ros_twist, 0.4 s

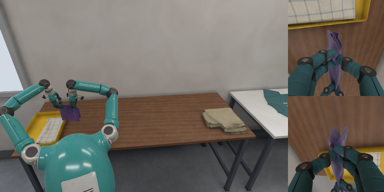R 495 -44 1034, 29 5 -96, -86 46 -24, 0, tips 0 -8 145, 12 4 146, -12 3 147. L 540 60 1034, 15 -26 -95, 89 -38 24, 0, tips 0 8 145, 12 -6 145, -12 -5 147. Base. Camera -860 -81 1877, 79 -33 -52, -38 -92 0

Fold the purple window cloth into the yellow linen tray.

right_twist: {linear: {x: 0.000, y: 0.000, z: 0.000}, angular: {x: 0.00, y: 0.00, z: 0.00}}
right_gripper: {position: 0.000}
right_thumb: {thumb_x: 0.000, thumb_y: 0.000, thumb_z: 0.000}
right_index: {index_x: 0.000, index_y: 0.000, index_z: 0.000}
right_middle: {middle_x: 0.000, middle_y: 0.000, middle_z: 0.000}
left_twist: {linear: {x: 0.000, y: 0.000, z: 0.000}, angular: {x: 0.00, y: 0.00, z: 0.00}}
left_gripper: {position: 0.000}
left_thumb: {thumb_x: 0.000, thumb_y: 0.000, thumb_z: 0.000}
left_index: {index_x: 0.000, index_y: 0.000, index_z: 0.000}
left_middle: {middle_x: 0.000, middle_y: 0.000, middle_z: 0.000}
cmd_vel: {linear: {x: 0.055, y: 0.127}, angular: {z: 0.321}}
